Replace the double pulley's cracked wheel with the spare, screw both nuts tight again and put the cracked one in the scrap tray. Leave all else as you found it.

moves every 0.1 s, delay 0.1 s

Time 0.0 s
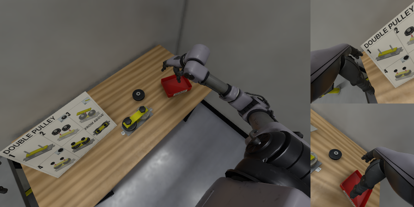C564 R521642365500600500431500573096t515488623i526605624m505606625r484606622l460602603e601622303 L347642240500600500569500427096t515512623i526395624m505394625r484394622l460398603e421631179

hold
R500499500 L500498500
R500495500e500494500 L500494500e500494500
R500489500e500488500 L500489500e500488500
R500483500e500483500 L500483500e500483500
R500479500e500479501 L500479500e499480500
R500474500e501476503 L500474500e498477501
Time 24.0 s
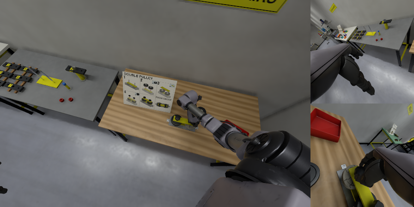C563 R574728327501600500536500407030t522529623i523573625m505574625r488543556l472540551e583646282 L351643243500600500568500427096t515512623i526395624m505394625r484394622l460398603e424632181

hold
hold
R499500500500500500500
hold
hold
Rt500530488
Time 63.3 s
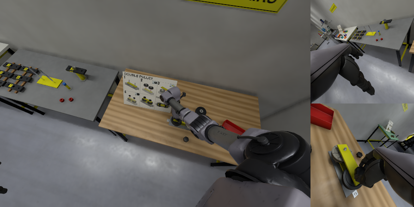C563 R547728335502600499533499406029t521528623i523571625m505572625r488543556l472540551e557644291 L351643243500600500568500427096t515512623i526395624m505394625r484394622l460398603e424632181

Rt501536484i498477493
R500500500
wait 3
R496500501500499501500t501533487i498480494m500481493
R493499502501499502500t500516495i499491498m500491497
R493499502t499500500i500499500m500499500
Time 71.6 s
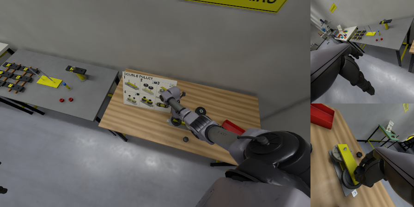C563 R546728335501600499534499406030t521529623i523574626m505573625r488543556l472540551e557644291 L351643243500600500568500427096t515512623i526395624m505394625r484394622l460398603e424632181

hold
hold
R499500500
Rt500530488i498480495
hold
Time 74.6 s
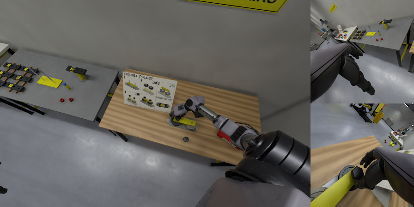C563 R545728335501600499400501499050t515514624i523580625m505579625r489540566l473537559e602642276 L351643243500600500568500427096t515512623i526395624m505394625r484394622l460398603e424632181

R499499499502549501500
R499500499502547501500t500501500
R499500499501546500500
R499500500501545500500
R499500500501546500500t501502500
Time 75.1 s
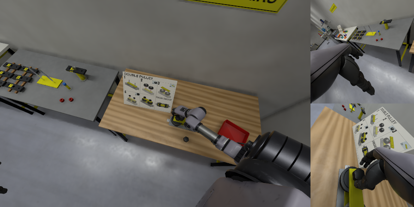C563 R545728335500600498437501577051t514513624i523580625m505579625r489540566l473537559e599646254 L351643243500600500568500427096t515512623i526395624m505394625r484394622l460398603e424632181

R499500499501550499500
R498500500501553499500t501502500
R499500500501556499500
R500500500501558499500t499500500
R500500500501560498500t500499500
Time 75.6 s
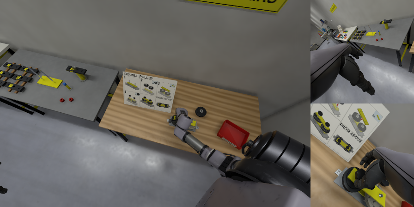C563 R545728335499600499523502597050t515515624i523580625m505579625r489540566l473537559e582652247 L351643243500600500568500427096t515512623i526395624m505394625r484394622l460398603e424632181

R499499501500561498500
R499499501500561499500
R500499500499561499500
R500499499499561498500
R500498500499553498500
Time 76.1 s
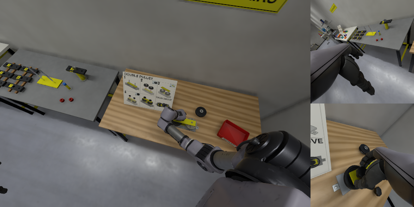C563 R545728335498600501597502524050t515514624i523580625m505579625r489540566l473537559e560654261 L351643243500600500568500427096t515512623i526395624m505394625r484394622l460398603e424632181

R500499500499531499500
R500500499498510499500
Rm500498500
R500499501
R501499501500500500500
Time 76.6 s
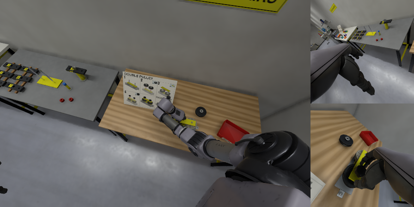C563 R545728335500600500597500475051t515514624i523580625m505580625r489540566l473537559e553651273 L351643243500600500568500427096t515512623i526395624m505394625r484394622l460398603e424632181

Rt500501500
R500500500t500504500i500496501
Rt500508500i499493501
R499500500500499500500t500510500i499490500
R499500500500498500500t500501499i500499499m500498499
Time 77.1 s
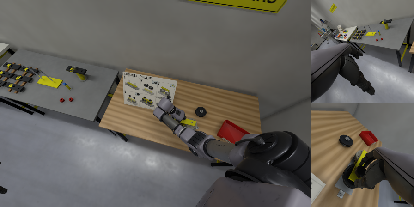C563 R545728335500600500597500475045t515518625i523577626m505580626r489540566l473537559e553651273 L351643243500600500568500427096t515512623i526395624m505394625r484394622l460398603e424632181

R499500500500495500500t501510497i500494498m500492498r500500499l500500499
R499500500500489500500t502524492i499486496m500486496r500500497l500500498
R499500500500473501500t504537485i498478494m500479493l500500497
R498500501500455501500r500500497
R499500500501444500500t504534485i498477494m500477493r500500497l500500498
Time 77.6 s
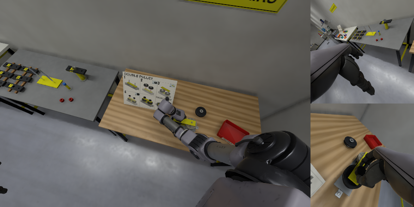C563 R545728335500600499600500495031t516529622i523574625m505576624r489540563l473537557e555652269 L351643243500600500568500427096t515512623i526395624m505394625r484394622l460398603e424632181

R499500501501441500500i498477494l500500498
R500500502501441501500t505535484r500500497l500500498
R500500502501440501500i498480495m500479493l500501498
R500500502501440501500t507536484i499483495m500481493r500501497l500501498
R500500503501441501500t507535486i499486496m500484494l500501498
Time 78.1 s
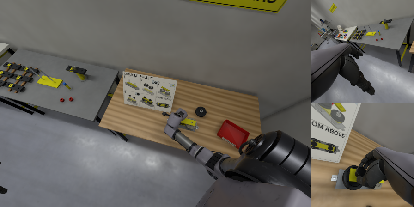C563 R545728334500600499553501585030t513526623i522569625m505573625r489540559l473538554e574653249 L351643243500600500568500427096t515512623i526395624m505394625r484394622l460398603e424632181

R500500504501443501500t507532487i499487496m500486495r500501498
R499500505501449501500t505531489i499489497m500488496r500501499l500501499
R499500505501452502500t503530490m500490497r500501499
R499500505501453502500i499491498m500491497r500501499l500501499
R498500506501454502500t502530490m500492497l500501499
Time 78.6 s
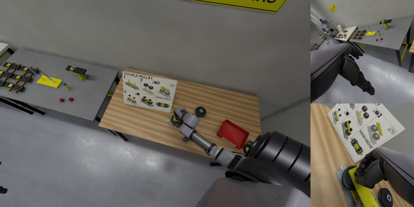C563 R545728334501600498460502592030t517524624i522568624m505570624r488542556l472539552e594648249 L351643243500600500568500427096t515512623i526395624m505394625r484394622l460398603e424632182

R498500506501453501500t501530490i499489497m500490496r500501500
R498500507501452501500
R497500506500452502500t500532489i499487496m500489496
R497500507500446502500t499534488i499486496m500489496
R496500507500443502500t499535487m500488496
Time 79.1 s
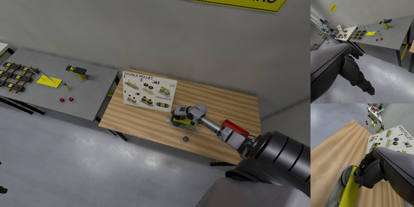C563 R546728333502600499405502530030t520523624i522568625m505569624r488543556l472540551e605642267 L351643243500600500568500427096t515512623i526395624m505394625r484394622l460398603e424632182

R496500507500441502500
R495500507499440502500
R494500506499440502500
R493500506499441502500
R493500505499441501500
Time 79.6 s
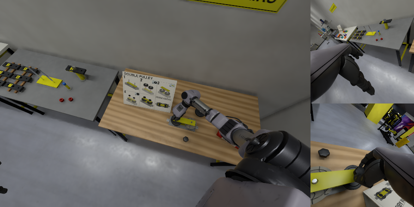C563 R547728334501600500427501431029t523526623i523571625m505570624r488543556l472540551e587643287 L351643243500600500568500427096t515512623i526395624m505394625r484394622l460398603e424632182

R492500504500439500500t496530488
R492500503500439500500
R492500502499447500500
R492500502499467500500
R493500501t498530488i498480495m500483494
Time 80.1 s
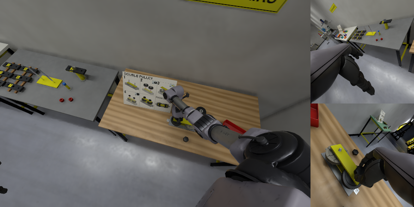C563 R547728335500600500523500403029t522529623i523573625m505573625r488543556l472540551e560644291 L351643243500600500568500427096t515512623i526395624m505394625r484394622l460398603e424632182

R493500501501498500500
Ri498479494m500482493
hold
R498500500500500500500
hold
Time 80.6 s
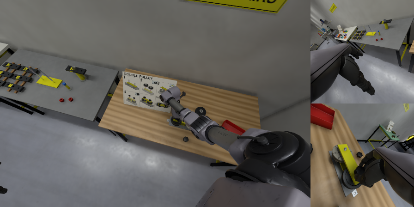C563 R547728335501600500534500406029t522529623i523573625m505573625r488543556l472540551e557645290 L351643243500600500568500427096t515512623i526395624m505394625r484394622l460398603e424632181

hold
hold
R499500500500500500500
hold
hold
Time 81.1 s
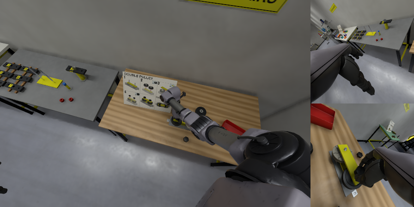C563 R547728335501600500535500406029t521529623i523573625m505573625r488543556l472540551e558645290 L351643243500600500568500427096t515512623i526395624m505394625r484394622l460398603e424632181

hold
R500500500500500500500
hold
Rt501530487i498481495m500483494
hold
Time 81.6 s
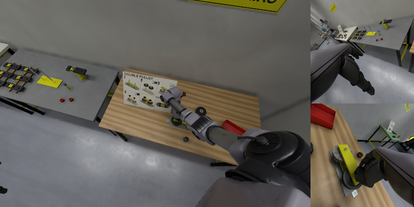C563 R547728335501600500535500406030t520528623i523572625m505573625r488543556l472540551e558645290 L351643243500600500568500427096t515512623i526395624m505394625r484394622l460398603e424632181

hold
R496500500t501516495i499490498m500491497
R493500501500501501500t499500500i500499500m500499500
R493500501t500499500i500501500m500501500
R494500500500501501500t499499500
Rt499499500i500499500
R497500500500502500500t499499500m500500499
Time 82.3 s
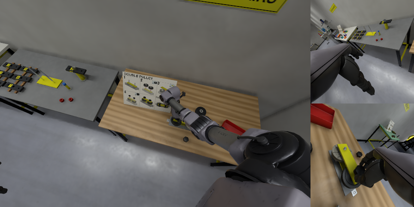C563 R546728335500600500534500406035t521526623i523577626m505576625r488543556l472540551e557645290 L351643243500600500568500427096t515512623i526395624m505394625r484394622l460398603e424632181

R498500501500504500500t499495500i500501500m500504500
R499500501500509500500t497489500i500504499m500508500r500498504l500499504
R500500500500528500500t496490501i500504499m500506500r500499505l501497505
R501501500500548500500m500502500r500499505l501498506
R502500501500558500500i500501500m500498500r500499505l500499505
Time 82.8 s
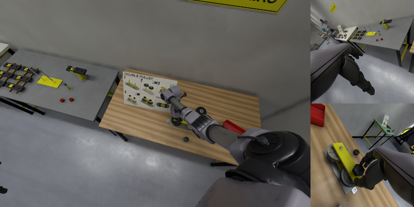C563 R545728335500600500515500401050t518517624i524581625m505582625r488542559l473539554e560644292 L351643243500600500568500427096t515512623i526395624m505394625r484394622l460398603e424632181

R501500500500560501500t499499500i500498500m500497500r500499504
R501500499500561501500t499500500i500497500r500499504l500500502
R501500499500561502500
R501500499500561502500
R501500499500561502500
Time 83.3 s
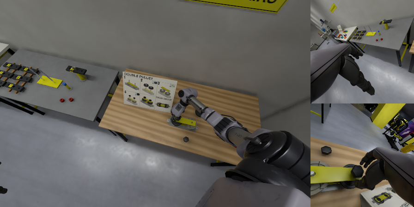C563 R545728335502600500421502439050t515514624i523580625m505579625r489540566l473538559e588643286 L351643243500600500568500427096t515512623i526395624m505394625r484394622l460398603e424632181

R500500499501559501500
R500500499501555501500
R499499499501553502500
R500499499501549501500
R499500499502548501500
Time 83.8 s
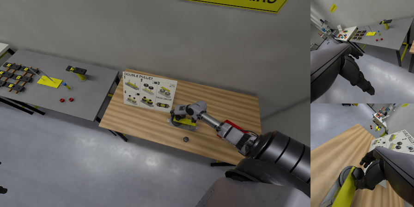C563 R545728335501600499407501536050t515514624i523579625m505579625r489540566l473538559e604642267 L351643243500600500568500427096t515512623i526395624m505394625r484394622l460398603e424632181

R498500499502546500500
R498500499501545500500
R499500500501546499500
R499500500501549499500t500502500
R499500500501552499500
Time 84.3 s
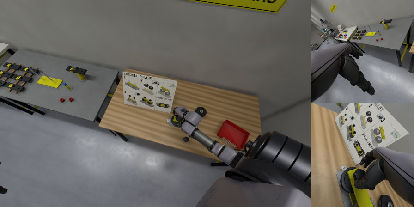C563 R545728335500600498466501594051t515513624i523579625m505579625r489540566l473538559e594649249 L351643243500600500568500427096t515512623i526395624m505394625r484394622l460398603e424632181

R499500500501557499500t500501500
R499500500501559499500
R499500500501560498500t500499500
R500500500500560498500
R500499500500560498500
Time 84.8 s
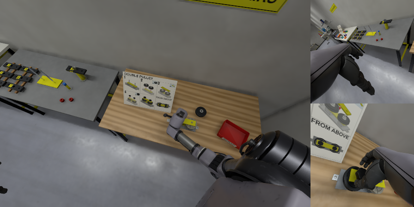C563 R545728335499600499562501578049t515515624i523579625m505579625r489540566l473538559e572654250 L351643243500600500568500427096t515512623i526395624m505394625r484394622l460398603e424632181

R500499501500560499500
R500499500499560499500
R500499500499554499500
R500498500499532498500
Rm500498500
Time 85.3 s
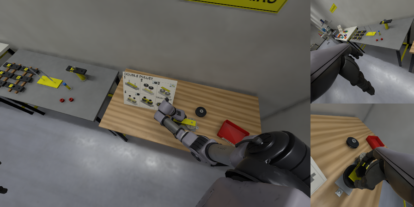C563 R545728335499600501599501485051t515514624i523579625m505581625r489540566l473538559e555652270 L351643243500600500568500427096t515512623i526395624m505394625r484394622l460398603e424632181

hold
R500500500499500500500
hold
hold
Rt500502500i500498500m500500501
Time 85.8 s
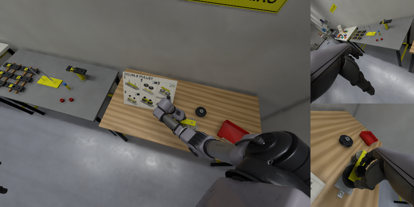C563 R545728335500600500597500475050t515514624i523579625m505580625r489540566l473538559e553651273 L351643243500600500568500427096t515512623i526395624m505394625r484394622l460398603e424632181

Rt500506500i499495500m500500501
R500500501500499500500t500509500i499491500m500500499
R500500501500498500500t500503500i500500501m500498499
R499500500500493500500t501508499i500496500m500494499r500500499l500500499
R498500499500485500500t502521494i499489498m500487497r500500497l500500498
R499500499500468500500t504535487i498480495m500479494l500500497
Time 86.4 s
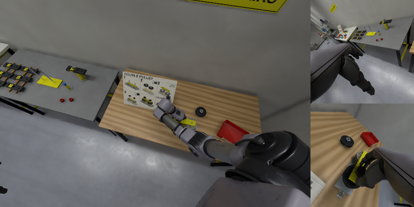C563 R545728335500600500598500480041t515522624i523577626m505579625r489540566l473538559e554651272 L351643243500600500568500427096t515512623i526395624m505394625r484394622l460398603e424632181

R499500501501451501500t503533486i498480495m500480493r500500497
R499500501501443501500i498479494m500477492r500500497l500500498
R500500501501442500500t505533485i498479494l500500498
R500500502501440500500t506536483m500476492r500500497l500500498
R500500502501440500500t507538483m500478493l500500498
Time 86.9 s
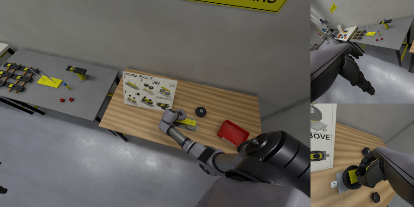C563 R545728334500600499581500559030t513527623i523571625m505575624r489540561l473538555e566654254 L351643243500600500568500427096t515512623i526395624m505394625r484394622l460398603e424632181

R500500503501439501500t508539482i499483495r500501497l500501498
R500500503501440501500t508537484i499486496m500482494l500501498
R500500504501444501500t507535486i499488497m500484495r500501498l500501498
R499500505501450501500t505532488i499490498m500487496r500501498
R499500505501452502500t503531489i499491498m500489496l500501499
